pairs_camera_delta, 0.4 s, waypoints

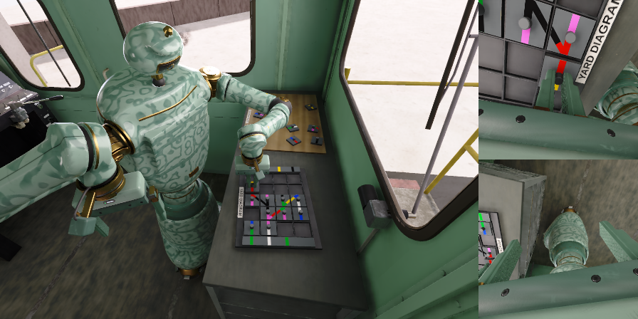R -226 133 473, 5 71 70, -96 23 -17, 110. L 47 87 797, 5 72 69, -100 3 4, 11. Base. Camera 662, -5 -72 -69

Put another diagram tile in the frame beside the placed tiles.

R: position x=+0 y=+0 z=+0 rotation rx=-0.1 ry=-0.4 rz=-0.4 | L: position x=+1 y=+7 z=+8 rotation rx=+0.0 ry=+0.3 rz=+0.3 grip=-11 | base forward=+0 left=+0 turn_left=+0.0
